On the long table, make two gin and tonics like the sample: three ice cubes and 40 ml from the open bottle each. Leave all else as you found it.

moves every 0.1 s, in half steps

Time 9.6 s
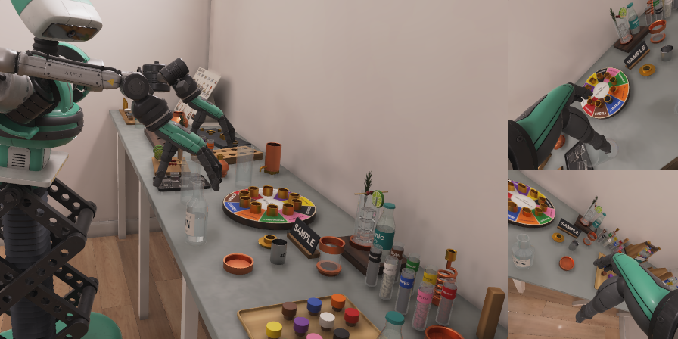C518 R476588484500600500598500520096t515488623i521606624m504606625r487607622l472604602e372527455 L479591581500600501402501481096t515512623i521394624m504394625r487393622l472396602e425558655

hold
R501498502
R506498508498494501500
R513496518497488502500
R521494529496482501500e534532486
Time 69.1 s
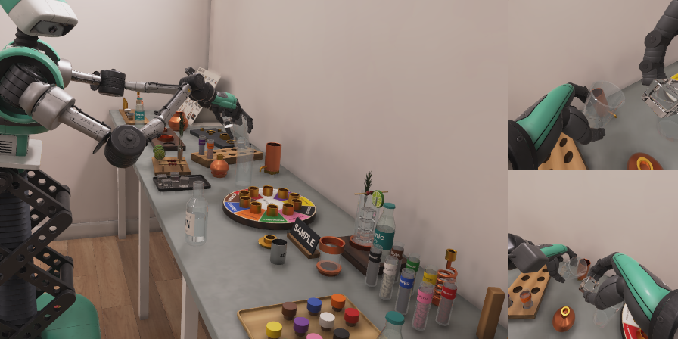C518 R487588663510585551590470532025t515526624i523567625m506566625r490542556l478541552e423592562 L497607689538589476409532474053t514487624i523419625m506419626r490457556l478458551e372573705

R543468543521498495500
R527492535514500495500
R513508525
R504510512503500498500
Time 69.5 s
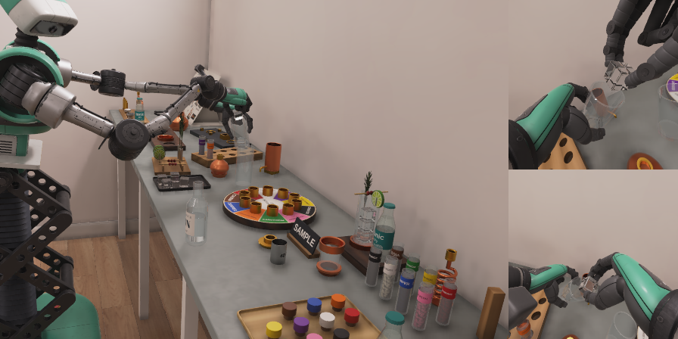C518 R493585671512579560589465529025t515526624i523567625m506566625r490543556l478541551e424590569 L497607689538589476409532474053t514487624i523419625m506419626r490457556l478458551e372573705

R500504503
Lt503468493
hold
hold
hold
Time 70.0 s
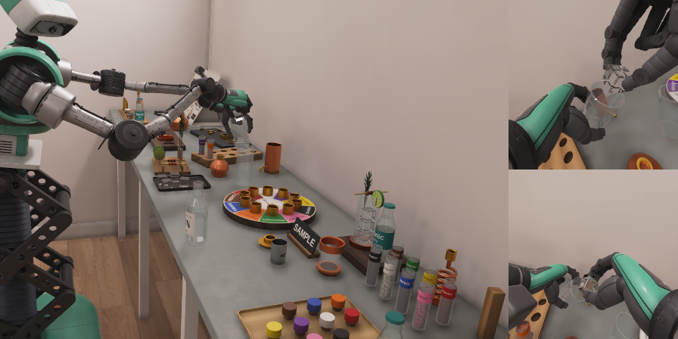C518 R494585671512579561589464529025t515526624i523567625m506566625r490543556l478541551e423590569 L497607689538589476409532474053t515487624i523419625m506419626r490457556l478458551e372573705

R501510509
R503520518
R504522519
R503518515497500500500t500511498i500495499m500494498
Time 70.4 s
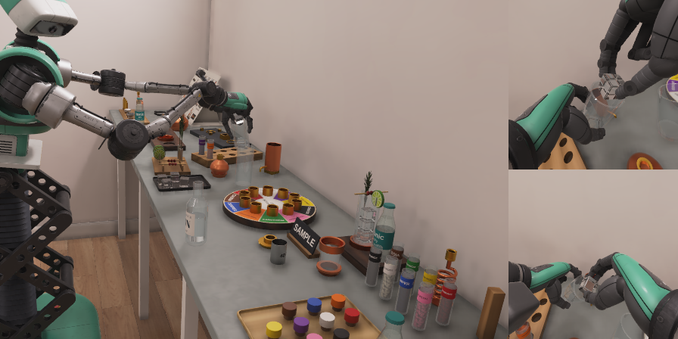C518 R494589674512579560589464529025t515526624i523567625m506566625r490543556l478541551e423591571 L497607689538589476409532474053t515487624i523419625m506419626r490457556l478458551e372573705

R500508507t500504499i500498499m500498499
R500502503500500500500t500499500i500501500m500501500
Rt500499500i500502500m500501500
Rt500499500i500502500m500502500
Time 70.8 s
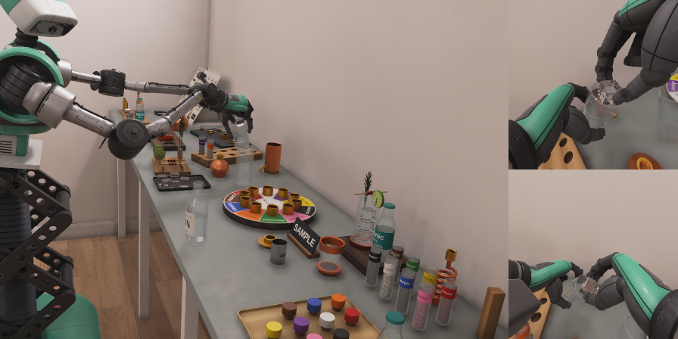C518 R495591676512579560588464530028t515524624i523568625m506567625r490543556l478541551e422590572 L497607689538589476409532474053t515487624i523419625m506419626r490457556l478458551e372573705

Rt500498500i500503500m500503500
Rt500495500i500505500m500507500r500497503l501498503
Rr500498506l501498506
Ri500503500r500499504
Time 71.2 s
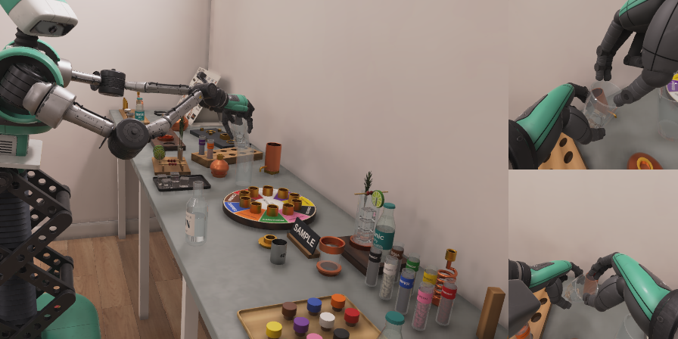C518 R495590676512579560589464529037t515521624i523573625m506573625r490540559l479540554e422590572 L497607689538589476409532474053t515487624i523419625m506419626r490457556l478458551e372573705

Rr500500506l500500502
R497490492l500500502
R493474480r500500504
R482472471498502501500e508498473
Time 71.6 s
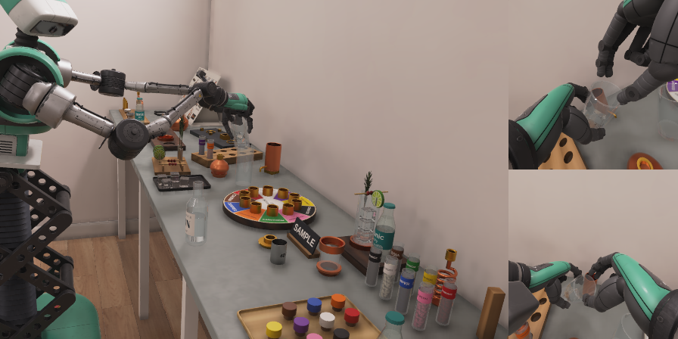C518 R494588674512579560589464529040t515519624i523574625m506574625r490540565l478539558e423590571 L497607689538589476409532474053t515487624i523419625m506419626r490457556l478458551e372573705

R467484467492502503500l500500502
R448502461485502503500
R429518455482504505500l501500501
R420530453479506508500
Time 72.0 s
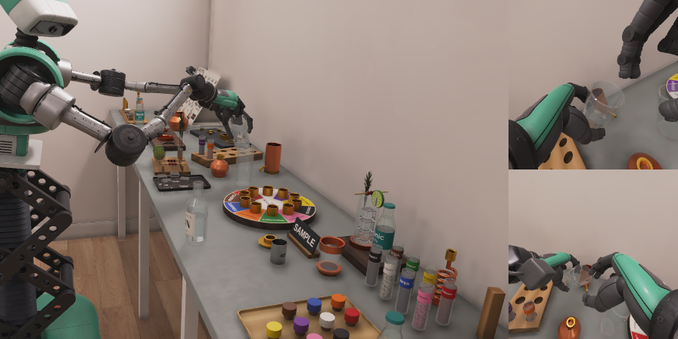C518 R484588665512584552590469530040t515519624i523574625m506574625r490540566l478539559e423594562 L497607689538589476409532474053t515487624i523419625m506419626r490457556l478458551e372573705

R419538454476506507500
R420548459474504508500
R423558461474504508500
R427564466473506510500e489514481
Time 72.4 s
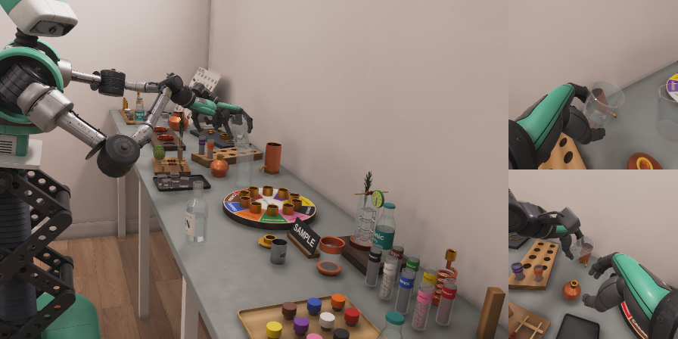C518 R467599655509593536593479530040t515519624i523574625m506574625r490540566l479539559e419599556 L497607689538589476409532474053t515487624i523419625m506419626r490457556l478458551e372573705

R428564470470506509500
R426564471470506509500
R423566474470508509500
R433562478470508509500
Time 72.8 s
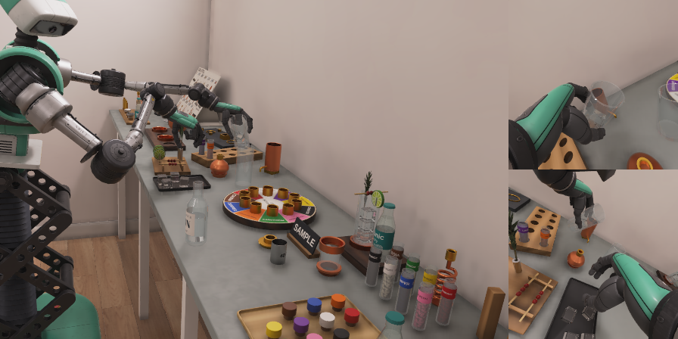C518 R451613647505599515595491528040t515519624i523574625m506574625r490540566l479539559e417602554 L497607689538589476409532474053t515487624i523419625m506419626r490457556l478458551e372573705

R447556484474506508500
R464550491480504507500
R482540495488502504500
R494524499
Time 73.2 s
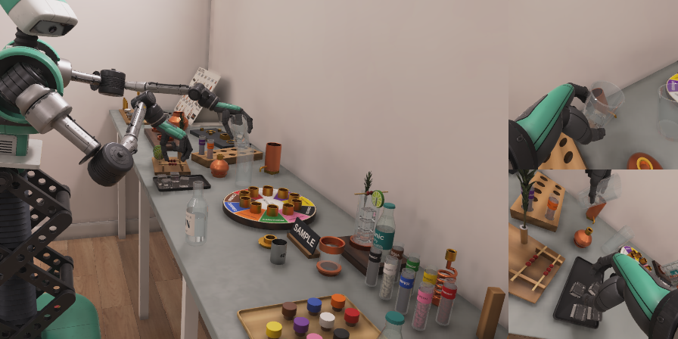C518 R443623644501600501597499526040t515519624i523574625m506574625r490540566l479539559e414605556 L497607689538589476409532474053t515487624i523419625m506419626r490457556l478458551e372573705

R497508500
hold
hold
R500502500
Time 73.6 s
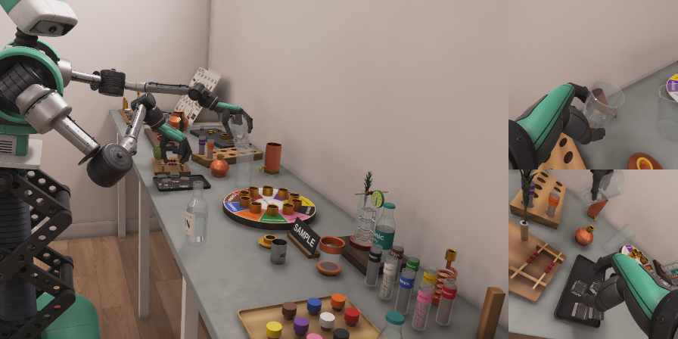C518 R443625644501600500597499526040t515519624i523574625m506574625r490540566l479539559e414605556 L497607689538589476409532474053t515487624i523419625m506419626r490457556l478458551e372573705

R503514500498504501500
R504530502498510501500e498504504
R501540502
R500544500
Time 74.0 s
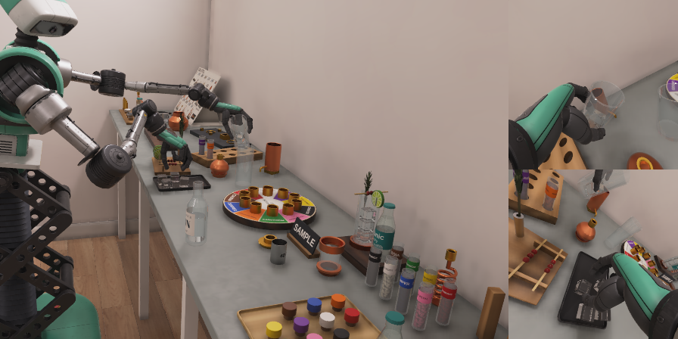C518 R443632645500600499598500522040t515519624i523574625m506574625r490540566l479539559e413606557 L497607689538589476409532474053t515487624i523419625m506419626r490457556l478458551e372573705

R499538498
R499526498t500503500i500498500m500497500
R500514500t500505500i500496500m500495500
R500506500t500505500i500496500m500495500
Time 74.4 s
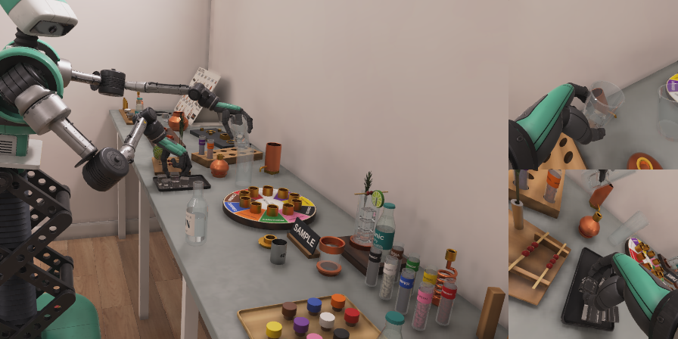C518 R443638645500600499598500522033t515523624i523571625m506571625r490540566l479539559e412608556 L497607689538589476409532474053t515487624i523419625m506419626r490457556l478458551e372573705

Rt500504500i500496500m500495500
Rt500504500i500496500m500495500
Rt500504500i500496500m500494500
Rt500499500i500495500m500499500
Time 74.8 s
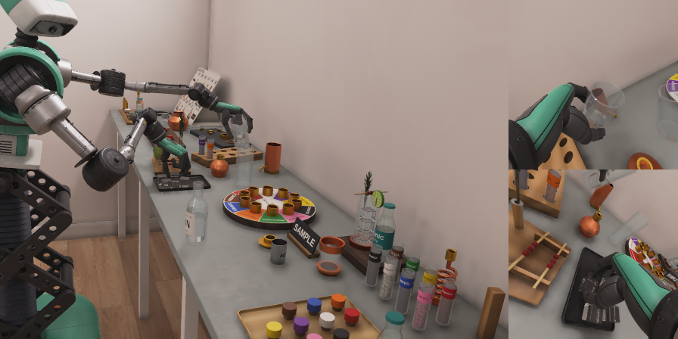C518 R443638645500600500598500522027t515525625i523568625m507566626r490540566l479539559e412608555 L497607689538589476409532474053t515487624i523419625m506419626r490457556l478458551e372573705

Rt500505499i500499500m500498499
Rt501512497i500498499m500496498r500500497l500500498
R500496500t501517495i499496498m499493497
R499476498t501515496i499494498r500500497l501500497
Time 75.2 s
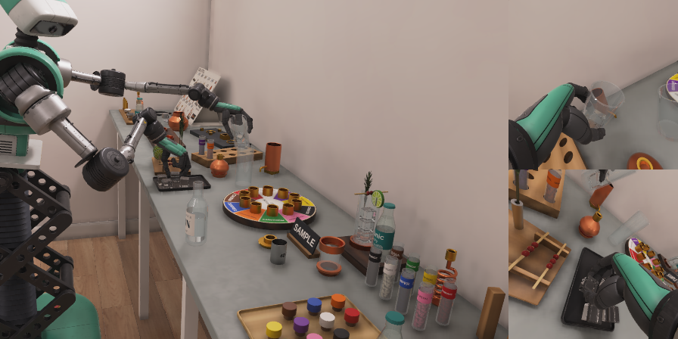C518 R443637645500600499598500522025t515527624i523568625m506567626r490540563l479539558e412608556 L497607689538589476409532474053t515487624i523419625m506419626r490457556l478458551e372573705

R500454500501502502500i499493499m499491497r500500497
R511442505507502500500l501501498
R525438512513500498500r500500497l500500498
R545428515519500496500e518478502
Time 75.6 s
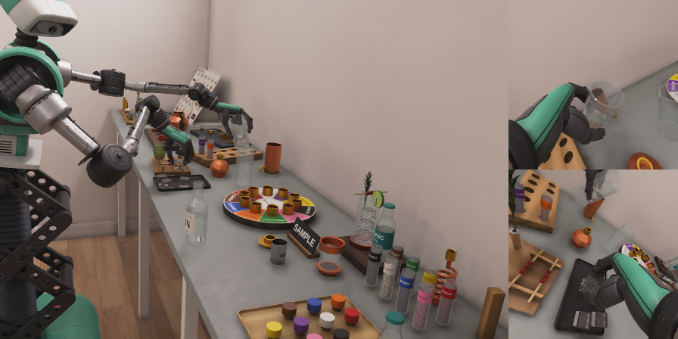C518 R446626646500600505598499521025t515527624i523567626m506566626r490540561l479540555e414606557 L497607689538589476409532474053t515487624i523419625m506419626r490457556l478458551e372573705

R560420519525502494500m500492497r500501497l500500498e522474504
R566416517528502495500e521474502
R566416514528502495500r500501498l500501498
R569416515527502493500
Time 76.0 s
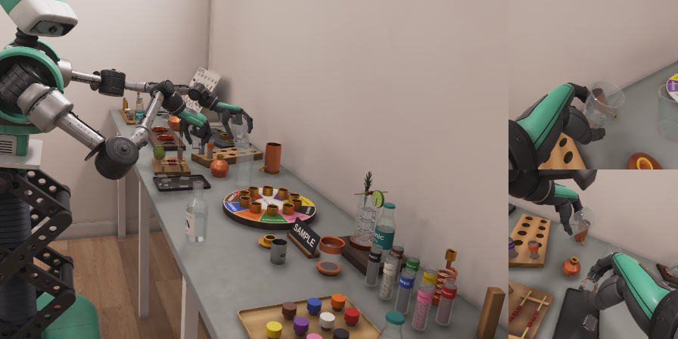C518 R462606651504596526598491518025t515527624i523567626m506566626r490541558l479540552e418600558 L497607689538589476409532474053t515487624i523419625m506419626r490457556l478458551e372573705

R573422520527502493500t500514497r499501498l500501498
R576428527528502495500
R577436536528504495500
R577442543530504494500
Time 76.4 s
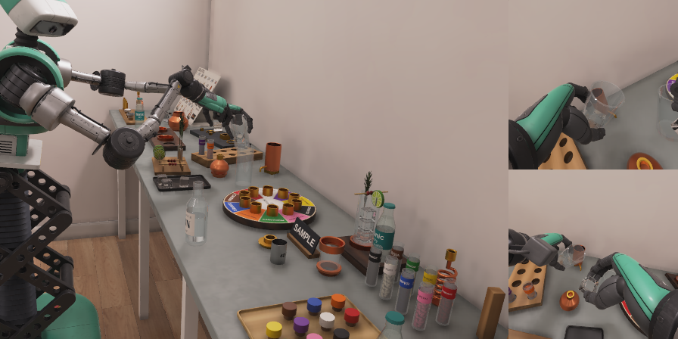C518 R479591659508589545598484514025t515526624i523567626m506566626r490542556l478541551e422595563 L497607689538589476409532474053t515487624i523419625m506419626r490457556l478458551e372573705

R574450546527502493500e511472536
R564462545523502494500e512468528
R550474540521502495500e514466520
R532494531515502497500e506480513
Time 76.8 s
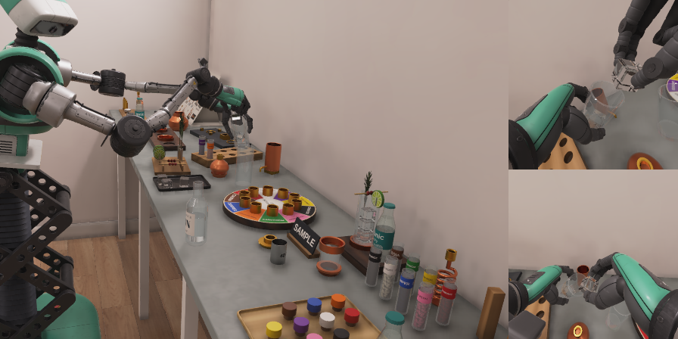C518 R493584669511580559597480510025t515526624i523567626m506566626r490542556l478541551e424588570 L497607689538589476409532474053t515487624i523419625m506419626r490457556l478458551e372573705

R516510523508502497500e499494513
R505512514
hold
hold
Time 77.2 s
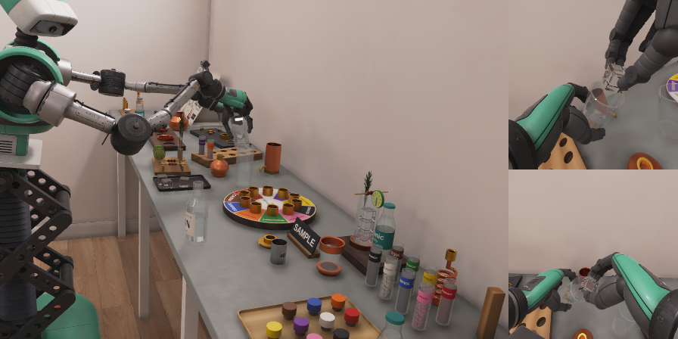C518 R494585672512579560597479509025t515526624i523567626m506566626r490542556l478541551e424587572 L497607689538589476409532474053t515487624i523419625m506419626r490457556l478458551e372573705

hold
R500512507
R503522518
R502524520
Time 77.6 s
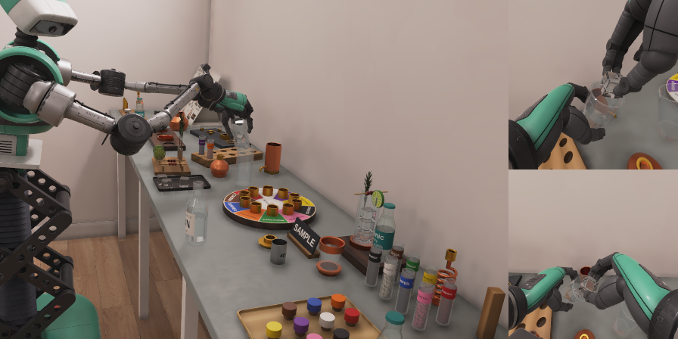C518 R494589674512579560597479509025t515526624i523567626m506566626r490542556l478541551e424587573 L497607689538589476409532474053t515487624i523419625m506419626r490457556l478458551e372573705

R502518516t500511497i500495498m500494498r500501500
R500510507t500504499i500498499m500498499
R500504503t500499500i500501500m500501500r500499500
Rt500499500i500502501r500499500
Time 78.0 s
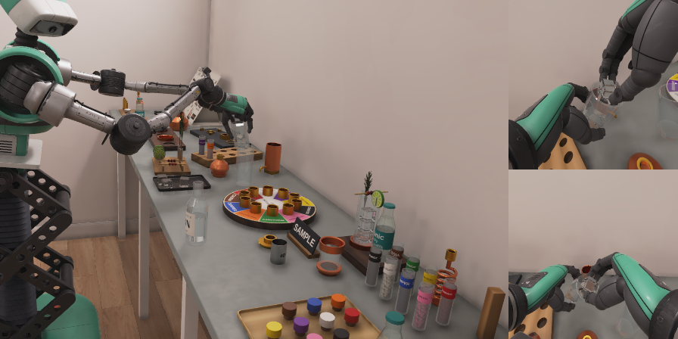C518 R495591676512579560597478509028t515525625i523568625m506567625r490542556l478541551e423588575 L497607689538589476409532474053t515487624i523419625m506419626r490457556l478458551e372573705

Rt500499500i500502500m500502500
Rt500498500i500503500m500503500 Lt501469493
Rt500495500i500507500m500507500r500500501l500500501
Rt500494500i500508500m500508500r500498503l500499503
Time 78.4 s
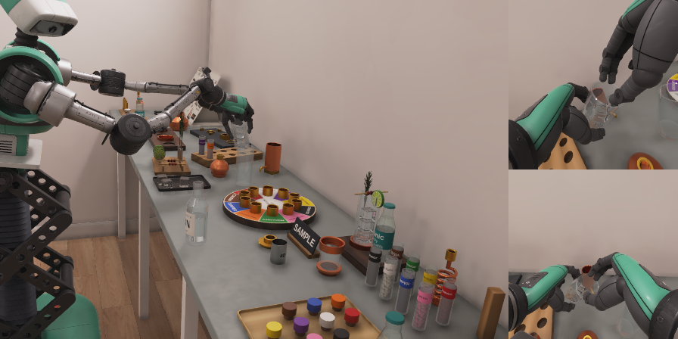C518 R495591676512579560597478509031t515523624i523570625m506570625r490541556l478541551e423588575 L497607689538589476409532474053t514487624i523419625m506419626r490457556l478458551e372573705

Rt501494500i500508500m500508500r500499506
Ri500502500r500499504l501499505
R497492495t500496500i500499500m500502500
R494478485499498498500t500497500i500497500m500498500r500500502l500500503
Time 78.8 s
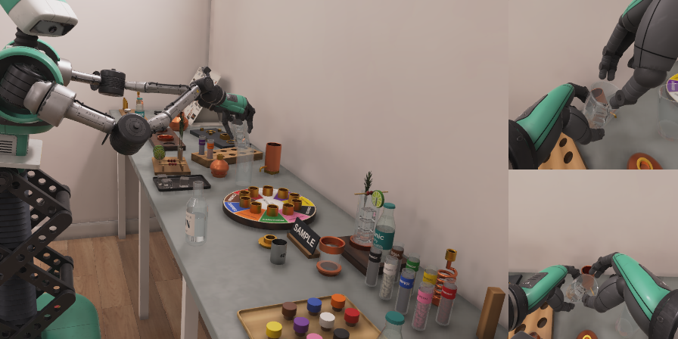C518 R495591675512579560597478509043t515518624i523576625m506577625r490540561l479540556e423588575 L497607689538589476409532474053t513487624i523419625m506419626r490457556l478458551e372573705

R493468466498496497500t500499500r500500502l500500502 Lt504469493
R491472445493492497500t500502500r500500502
R490482424487486499500m500499500r500500502l500500501 L492494506
R490488406483480497500r500500502l501500501 L477494526497498500500
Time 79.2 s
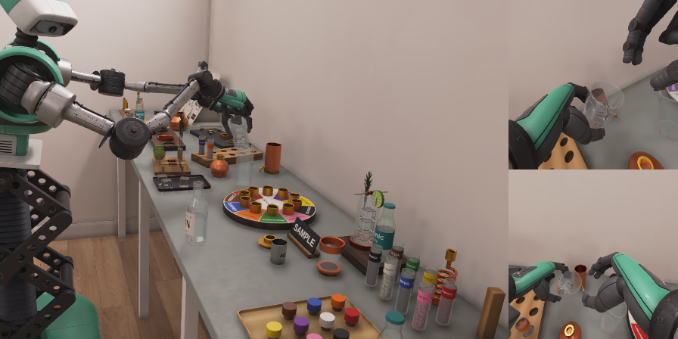C518 R493585662509583556596477518041t515519624i523574625m506575625r490540564l478540558e425588565 L496606690538589476409532474053t514487624i523419625m506419626r490457556l478458551e371573705

R488492396482476495500r500500502e509496408 L461492549493496500500
R485492393480476497500 L448486569488496501500
R486494390480476497500l500499501 L440482582487496502500
R487496392480474497500 L436482587487494502500e437494549
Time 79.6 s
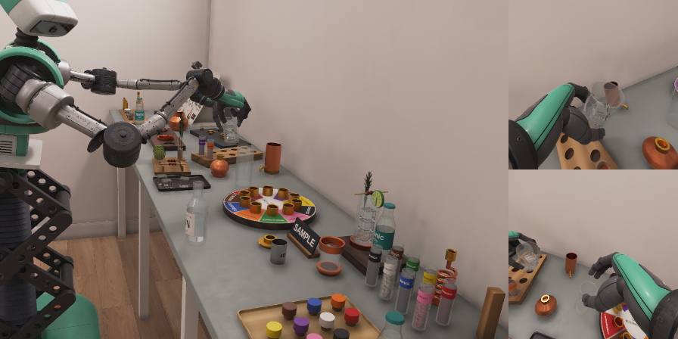C518 R490585638504589545590478537040t515519624i523574625m506574625r490540566l479539560e425587546 L484604705539587470410529468053t514487624i523419625m506419626r490457556l478458551e361574715

R487496392479474498500 L436486587487494502500e437494542
R487496392479476498500 L438490585486496500500e437498535
R486496390479476495500 L435494585486496500500e439500531
R486498390479474495500 L431500583486494500500e436502528
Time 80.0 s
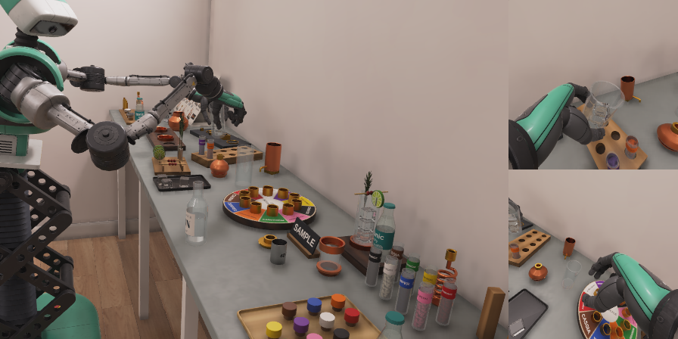C518 R488584617500595533582481554040t515519624i523574625m506574625r490540566l479539560e422584529 L472603721539584464411525462053t514487624i523419625m506419626r490457556l478458551e347573723

R487498392479474498500 L429500580486494500500e438500524
R487496392479476498500 L428504578486494500500
R484498391478476496500 L427506576484494502500
R483498392478474496500 L424508576485494503500
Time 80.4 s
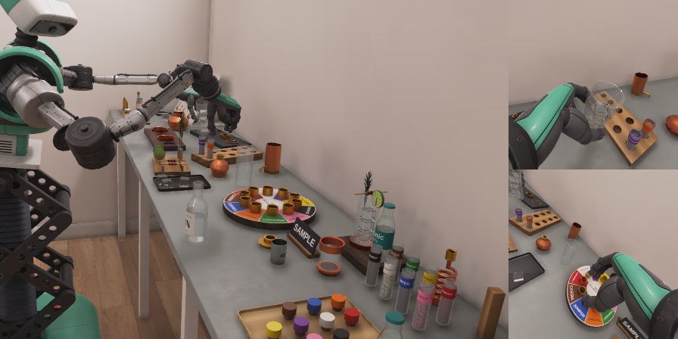C518 R485584590499599515569490572040t515519624i523574625m506574625r490540566l479539560e416579515 L454604740541579455413519454053t514487624i523419625m506419626r490457556l478458551e334574728

R482500398480474497500 L423508574484494502500
R483500407482478498500 L420508571484494502500
R486500422483482497500 L421508568484492502500
R490500444489486498500 L419510569484492502500
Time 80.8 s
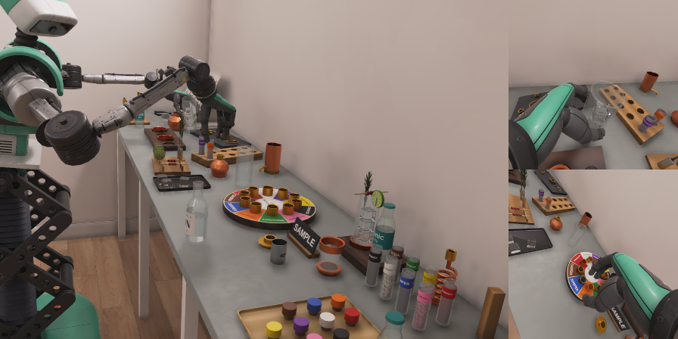C518 R482584571500600503556498583040t515519624i523574625m506574625r490540566l479539560e410574505 L437606755543574448416513448053t514487624i523419625m506419626r490457556l478458551e322574729

R493500463493492500500 L418512568484494502500e462488505
R497498482496496501500 L418512568484494502500
R499498496 L420512567481494501500t504468493
L420514564481492501500
